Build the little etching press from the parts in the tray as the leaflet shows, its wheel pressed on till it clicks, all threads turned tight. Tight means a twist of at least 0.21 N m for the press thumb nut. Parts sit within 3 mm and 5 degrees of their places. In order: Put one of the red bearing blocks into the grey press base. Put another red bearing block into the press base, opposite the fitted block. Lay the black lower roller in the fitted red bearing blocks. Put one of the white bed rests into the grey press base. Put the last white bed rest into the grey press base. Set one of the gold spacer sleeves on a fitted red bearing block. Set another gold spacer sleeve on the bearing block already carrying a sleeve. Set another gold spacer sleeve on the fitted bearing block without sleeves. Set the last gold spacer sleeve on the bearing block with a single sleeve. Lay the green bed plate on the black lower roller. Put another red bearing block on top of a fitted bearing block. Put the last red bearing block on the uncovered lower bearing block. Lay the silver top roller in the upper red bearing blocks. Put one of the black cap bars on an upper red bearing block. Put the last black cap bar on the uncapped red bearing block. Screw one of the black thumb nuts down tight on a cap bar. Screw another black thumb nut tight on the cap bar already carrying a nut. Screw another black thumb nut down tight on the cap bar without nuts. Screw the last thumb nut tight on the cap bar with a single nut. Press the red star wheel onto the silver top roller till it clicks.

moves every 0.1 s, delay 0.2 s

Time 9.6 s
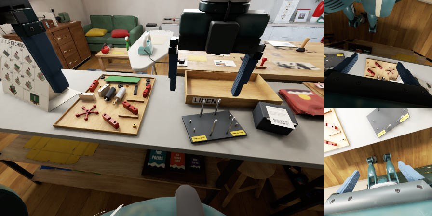C541 R520539306500600501599500484110e590497280 L449529293500600500401500517110e389487251 E509541

hold
B500501497
B500503488
B501507476
B502510464
B502513453
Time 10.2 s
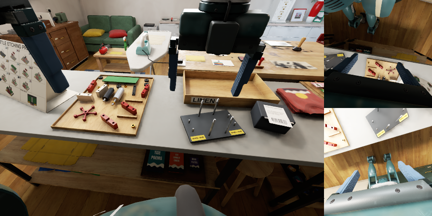C541 R520539306500600501599500484110e590497280 L449529293500600500401500517110e389487250 E509541

B502516444
B503519436
B503520430
B503521425
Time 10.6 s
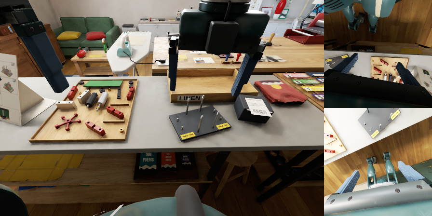C541 R520539306500600501599500484110e589497282 L449529293500600500401500517110e389487248 E509541

B504521423
B504521422
B504521424
B503521427
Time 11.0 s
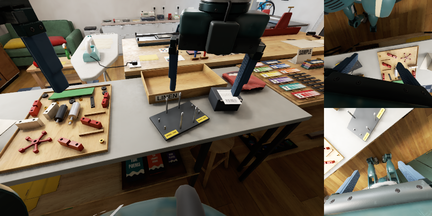C541 R520539306500600501599500484110e589497282 L449529293500600500401500517110e389487248 E509541

B503519433
B503517440
B502514449
B501511458
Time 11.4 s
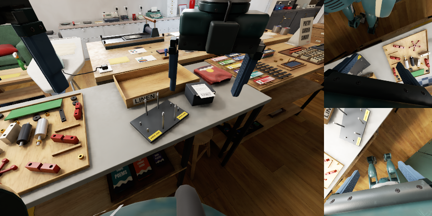C541 R520539306500600501599500484110e590497281 L449529293500600500401500517110e389487249 E509541

B501508469
B501506481
hold
hold
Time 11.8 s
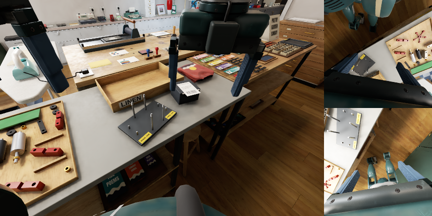C541 R520539306500600501599500484110e590497280 L449529293500600500401500517110e389487250 E509541

hold
hold
hold
hold
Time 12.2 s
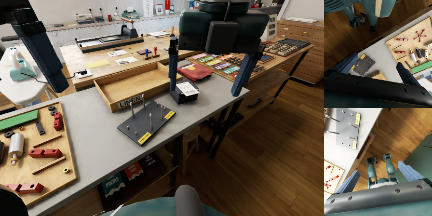C541 R520539306500600501599500484110e590497280 L449529293500600500401500517110e388487251 E509541

R500497500 L500497500
R500491500e500491500 L500491500e500491500
R500485500e500484500 L500485500e500484500
R500485500e501483500 L500485500e499483500
R500491500e501490500 L500491500e499489500
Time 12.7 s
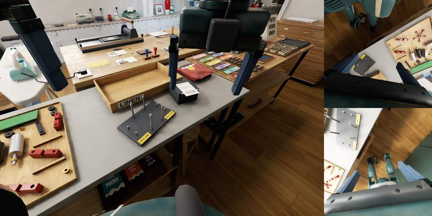C541 R520538306500600501599500484110e590497279 L449528293500600500401500517110e389487251 E509541

hold
hold
hold
hold
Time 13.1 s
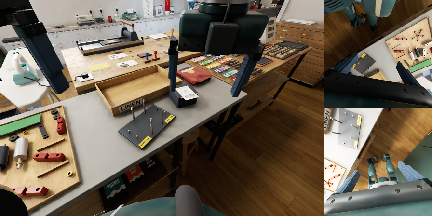C541 R520539306500600501599500484110e590497280 L449530293500600500401500517110e388487251 E509541

E502500
E519500
E548501
E580502
E601502
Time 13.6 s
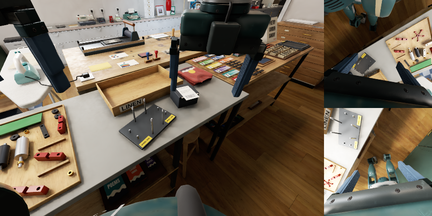C541 R521539306500600501598500482110e591497278 L450529294500600500402500519110e389487253 E510541

E602502
E583502
hold
hold
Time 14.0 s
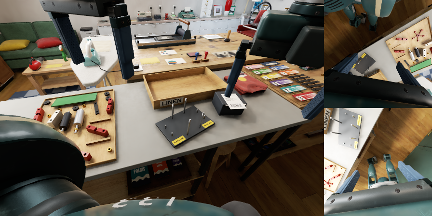C541 R548539293500600501585500447110e603497242 L477529308500600500415500553110e405487292 E531542

hold
hold
hold
hold
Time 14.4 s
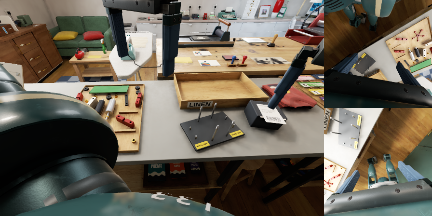C542 R558539284500600501575500434110e603497224 L491529311500600500426500567110e418487307 E541542

hold
R509503490500505500500 L500499500500500500460
R520508479500510500500 L500499500500500500460
R530512468500515500500 L501500499500500500460
R535514463499518500500e520511455 L501500499500500500460
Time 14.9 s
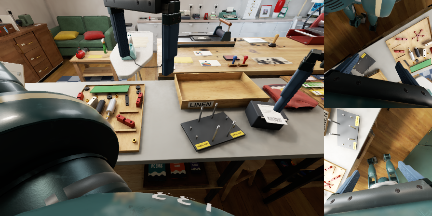C542 R561540281501600501571500430110e605497222 L491529311500600500426501567100e418487307 E541542

R537515461499519500500e518513450 L500500500500500500460
R537514460500519500500e515516449 L499500500500500500460
R537515460500519500500e513520448 L500500500500500500463
R537515460499519500500e509523450
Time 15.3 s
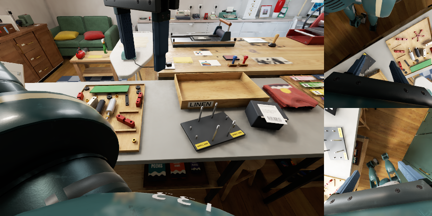C542 R576545265500600501551500414110e613502203 L491529310500600500426501567064e418487307 E541542

R538515460499519499500e505525451 L500500500
R537515460499519499500e501527451
R537515460499519500500e497529453
R537515460499519500500e494531456
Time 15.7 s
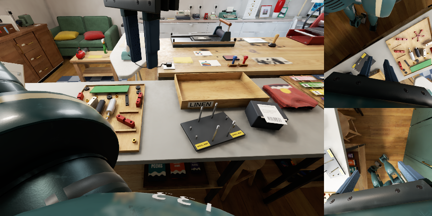C542 R592552248500600501524500403110e617512181 L491529310500600500426501567032e418487307 E541542

R537514461499519500500e491530459
R535514463499518499500
R528511471500515499500
R520508480500510500500
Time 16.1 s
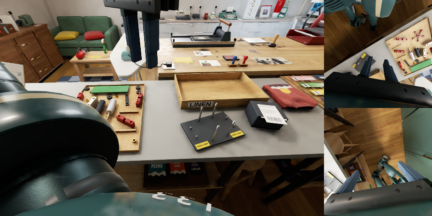C542 R608559231499600500496500400110e615525161 L491529310500600500426501567032e418487307 E541542

R510503490499505500500
R503501497
hold
hold
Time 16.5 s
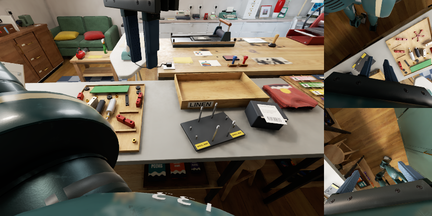C542 R615561223499600500483500401110e611533153 L491529310500600500426501567032e418487307 E541542

hold
L500500501
L499501503501498500500
L497502505501496500500
L495503508501494500500e496501496
L493504511502492500500e494501494
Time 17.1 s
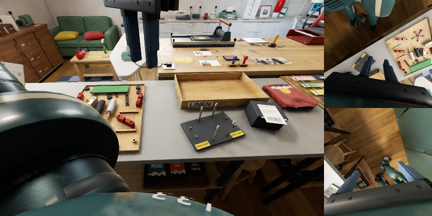C542 R615561223500600500483500401110e611532153 L491529311500600500425500566032e418487307 E541542

L491505513503490500500e493502494
L489506516503488500500e492503494
L487508518503486500500e491504493
L484509519503484500500e489505492
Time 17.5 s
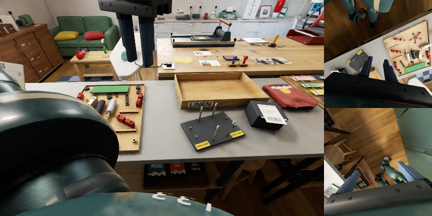C542 R615561223500600500483500401110e611532153 L488531315500600503418499557032e415488305 E541542

L482510520503483500500e488505491
L479511521504482500500e487506490
L477513522504481500500e486508489
L475515521503480499500e486510489
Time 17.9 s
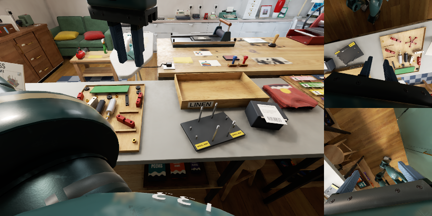C542 R615561224500600500483500401110e611532153 L482535323500600507407497537032e411490302 E541542

L473517520503479499500e485511489
L470518519503478500500e485512489
L469520518503478500500e485513489
L469523516502479499500e485514489
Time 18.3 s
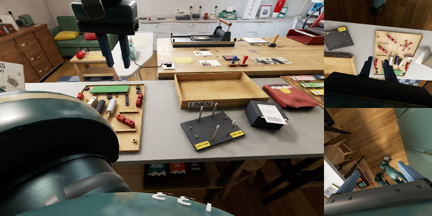C542 R615561223500600500483500401110e611532153 L472541333498599511400497508032e404494298 E541542

L469525513502479499500e485516490
L470527511501479499500e486517491
L472530508500480499500e487518492
L473532506500481499500e487520492
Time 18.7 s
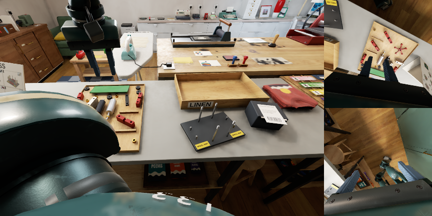C542 R615561224500600500483500401110e611532153 L459551340496599513403499476032e397501293 E541542

L475532503500482499500e488521492
L478533500499483499500e489521493
L482534498499484499500e490521494
L485535497499485499500e491522496
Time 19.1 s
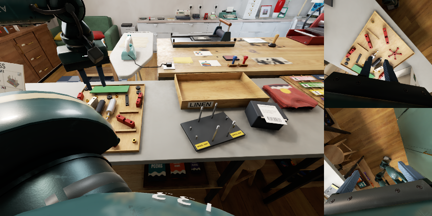C542 R615562223500600500483500401110e611532153 L448564342495599511414501449032e392509289 E541542

L488535495498487499500e492522497
L491533494498488499500e493521497
L494532493498489499500e494521498
L497531492498490499500e494520498
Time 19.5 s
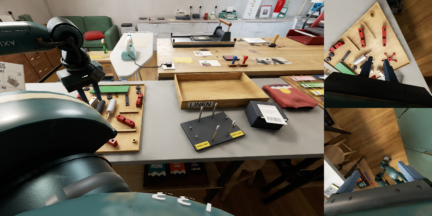C542 R615561223500600500483500401110e611532153 L441579341495600507427502432032e388519287 E541542

L499529491499491499500e496519498
L501526491499492499500e497519499
L503524491498494498500e498517500
L504522492498495498500e498514500
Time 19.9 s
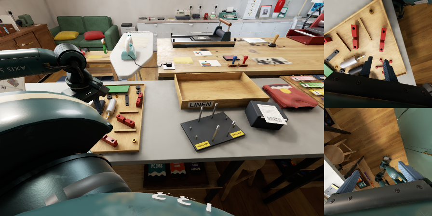C542 R615561223500600500483500401110e611532153 L440592338496600504439501421032e386527287 E541542

L504519493499495499500e499513501
L504516493499496499500e499512500
L504514493499497499500e499511499
L504512494499497499500e500508501
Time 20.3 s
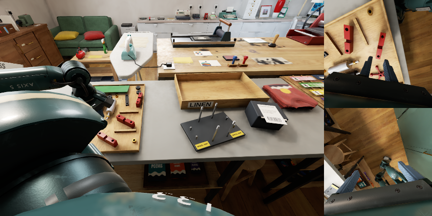C542 R615562223500600500483500401110e611532153 L442602335498600502446500416032e385534287 E541542

L503509496e501506502
L503506497500499499500e501504501
L502504498e500505499
L501501499500499500500
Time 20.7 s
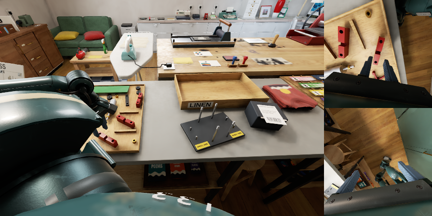C542 R615562224500600500483500401110e611533153 L443607332500600500449500414032e385538287 E541542

hold
L500500500
hold
hold
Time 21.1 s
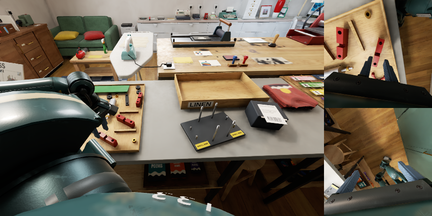C542 R615561223500600500483500401110e611532153 L444608331500600500450500413032e384539287 E541542

L503507500500501500500
L507518499500502499500
L507523499500502499500
L503520499
L500512500
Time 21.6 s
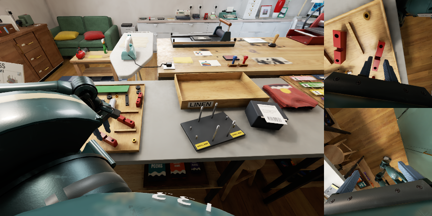C542 R615561223500600500483500401110e611532153 L446613331501600500448500414032e385538289 E541542

L500504500
hold
L500500500500500500480
L500500500
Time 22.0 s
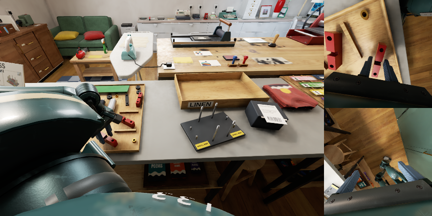C542 R615561223500600500483500401110e611532153 L446617331501600500448500414032e386538292 E541542

hold
hold
hold
hold
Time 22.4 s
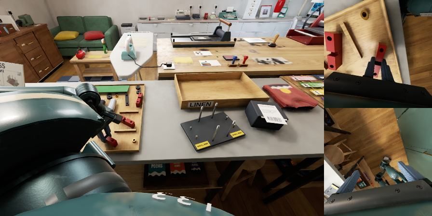C542 R615561223500600500483500401110e611532153 L446617331501600500448500414018e386538292 E541542

L501485500500500500493
L502469500e497502490
Re500499500 L508457501500499500500e499505495
Re500501500 L517455505500497500500e503506510
L534467510500493500500
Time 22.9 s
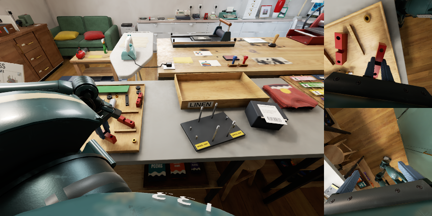C542 R615562224500600500483500401110e611533153 L447609331501600500448501414018e385539290 E541542

L549482514500488500500
L556491516500486500500
L558493516500486500500
L558494516500487500500
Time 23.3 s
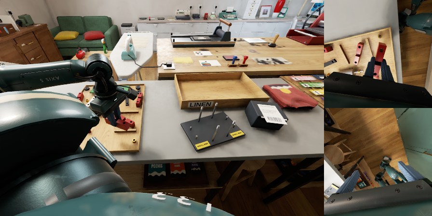C542 R615561223500600500483500401110e611532153 L462596335500600500460500408018e390540303 E541542

L558494516501487499500
L557493515501487499500
Re500500501 L557493515501487499500e552497537
L557493515500487500500e554495532
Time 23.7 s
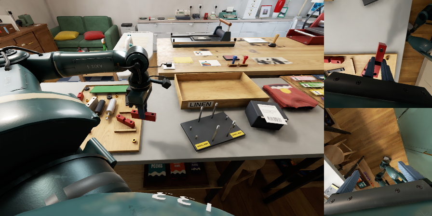C542 R615561223500600500483500401110e611532153 L487594342500600500478500402018e409540329 E541542

L556493516500487500500e555495526
L557494515500486499500
L556495515501486499500
L556497515501487500500
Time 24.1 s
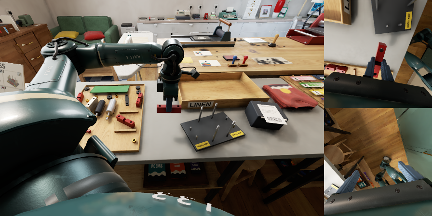C542 R615562223500600500483500401110e611532153 L511591348499600500498500400018e433539343 E541542

L556498516501487500500
L555499516500487499500
L552500515500488499500
L542500512501491500500
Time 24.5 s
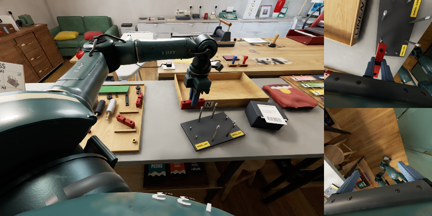C542 R615562223500600500483500401110e611532153 L536589354499600500519500402018e457539348 E541542

L529500508501493500500
L514500505
L504500503
hold
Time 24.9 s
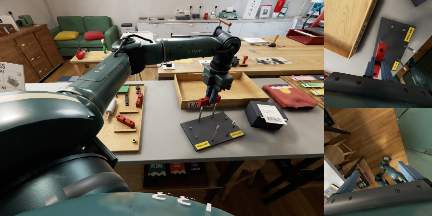C542 R615562223500600500483500401110e611532153 L552589358499600500531500405018e477539346 E541542

hold
hold
L500504499500501500500
L502508498500502500500
L502510498
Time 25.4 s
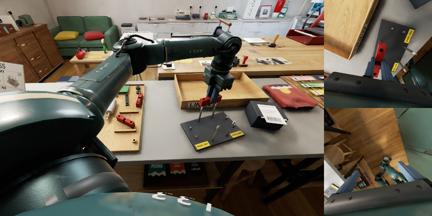C542 R615562223500600500483500401110e611532153 L552590359500600500531500405018e478539346 E541542

L501511499
L499511500
L499510501
L500506501
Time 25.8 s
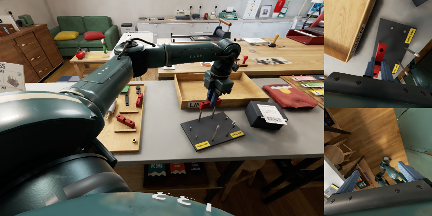C542 R615562223500600500483500401110e611532153 L553594358500600500529500404018e478541346 E541542

hold
hold
L499502500
L499501499
hold
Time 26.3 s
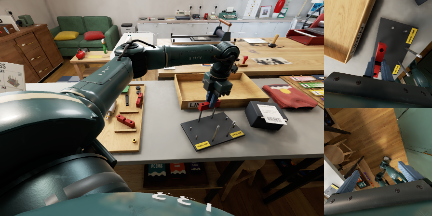C542 R615562224500600500483500401110e611533153 L553595359500600500530500404018e478541346 E541542

L501501498
L502501499
L502501501
L502501502
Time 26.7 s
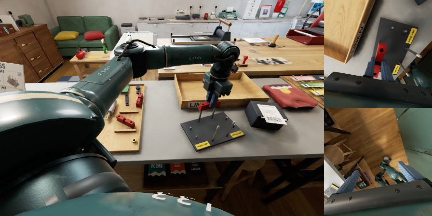C542 R615562223500600500483500401110e611533153 L553595358500600500529500404018e478541346 E541542

L500501503
L498499502
L498499500
L499501500501500500500
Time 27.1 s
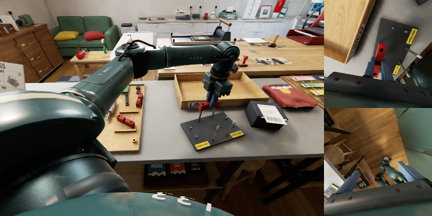C542 R615562223500600500483500401110e611532153 L553596359500600500529500404018e479542346 E541542

L500502499
hold
hold
L500500500
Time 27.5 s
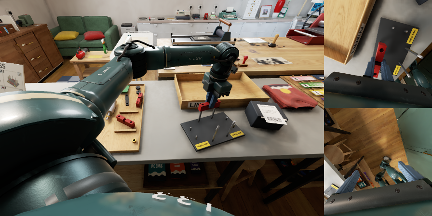C542 R615562223500600500483500401110e611532153 L553596358500600501529501404018e478542346 E541542

hold
L500502500
L501510500
L501520500
L500527500
L500529500
